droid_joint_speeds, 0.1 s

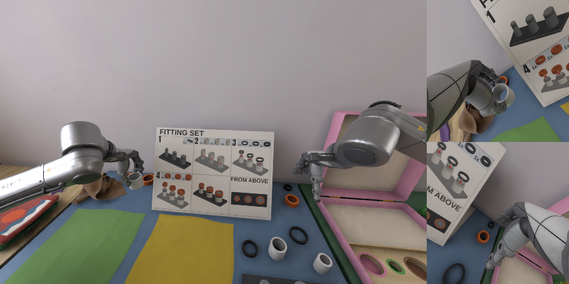R joints 57 72 -31 119 -113 90 -127, 555 -253 896, 0 0 -100, 100 0 0, 104, tips 9 -10 133, 25 112 135, 7 113 135, -11 113 131. L joints 36 76 -24 135 59 -85 60, 561 336 869, 0 0 -100, -100 0 0, 41, tips 14 -21 134, 26 -79 135, 7 -77 135, -11 -47 60. Torso joints 523. Base. Head 5 28. Camera 146 8 1250, 88 8 -47, 9 -100 0

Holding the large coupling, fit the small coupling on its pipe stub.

[-0.10, -0.05, 0.06, 0.02, -0.08, 0.01, -0.01, 0.00, 0.000, 0.000, 0.000, 0.000, 0.000, 0.000, 0.000, 0.000, 0.000, 0.000, 0.000, 0.000, -0.08, -0.06, 0.00, -0.01, -0.09, 0.00, -0.02, 0.75, 0.000, 0.000, 0.000, 0.004, -0.009, 0.005, 0.001, -0.013, 0.009, 0.000, 0.000, 0.000, 0.045, 0.000, 0.000, 0.00, 0.00, 0.00]
